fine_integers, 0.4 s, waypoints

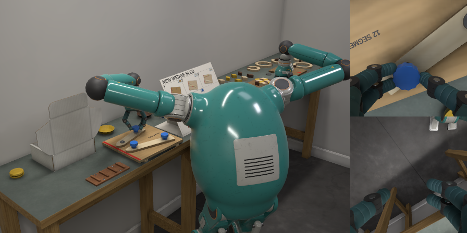R 318 -398 168, 0 0 -100, 0 100 0, 49, tips 0 -34 146, 12 32 147, -12 32 147. L 339 364 64, -1 -1 -100, -7 100 0, 28, tips 0 22 144, 12 -24 146, -12 -23 146. Base. Camera -1369 654 865, 88 -25 -40, -28 -96 0
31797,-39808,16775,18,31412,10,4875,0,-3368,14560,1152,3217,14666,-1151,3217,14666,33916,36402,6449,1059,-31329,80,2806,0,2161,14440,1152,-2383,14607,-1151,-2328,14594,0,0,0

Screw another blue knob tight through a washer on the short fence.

31854,-39777,16765,15,31409,9,4847,0,-3329,14571,1151,3253,14671,-1152,3253,14671,34067,36393,6444,-13643,-28203,37,1329,0,1362,14244,1151,-1432,14408,-1151,-1621,14393,3,-5,-4
